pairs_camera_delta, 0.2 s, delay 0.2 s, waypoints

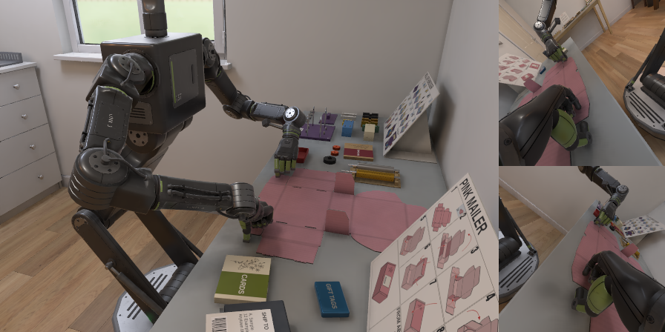R 7 182 1009, 5 84 53, 31 -52 79, 15, tips 17 26 106, 17 68 108, 6 44 74, -10 40 66, -22 39 60. L 108 38 1316, -5 95 30, 31 -27 91, 14, tips 17 -26 106, 17 -68 108, 6 -44 75, -10 -40 66, -21 -39 60. Base. Camera 590, -1 -91 -42

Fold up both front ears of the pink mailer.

R: position x=+4 y=-3 z=+12 rotation rx=-0.1 ry=+0.5 rz=+0.1 grip=+1 thumb thumb_x=+0 thumb_y=+0 thumb_z=+0 index index_x=+0 index_y=+0 index_z=+0 middle middle_x=+0 middle_y=+0 middle_z=+0 ring ring_x=+0 ring_y=+0 ring_z=-1 little little_x=+1 little_y=-1 little_z=-1 | L: position x=-4 y=+7 z=-10 rotation rx=-0.2 ry=+0.7 rz=+0.0 grip=+1 thumb thumb_x=+0 thumb_y=+1 thumb_z=+0 index index_x=+0 index_y=+0 index_z=+0 middle middle_x=+0 middle_y=+0 middle_z=+0 ring ring_x=+0 ring_y=+0 ring_z=+0 little little_x=+0 little_y=+0 little_z=-1 | base forward=+0 left=+0 turn_left=+0.0
